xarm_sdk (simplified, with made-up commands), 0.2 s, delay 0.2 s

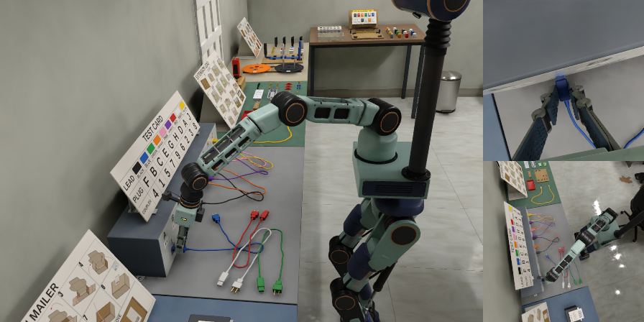R 681 341 59, 29 -1 -96, -1 -100 0, 20. Base. Camera 261 1380 968, 16 -86 -48, -99 -15 -7
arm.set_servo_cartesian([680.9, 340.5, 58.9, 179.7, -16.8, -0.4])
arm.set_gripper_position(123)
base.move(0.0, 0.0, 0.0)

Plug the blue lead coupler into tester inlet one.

arm.set_servo_cartesian([694.1, 339.1, 59.1, 180.0, -17.5, -0.5])
arm.set_gripper_position(1)
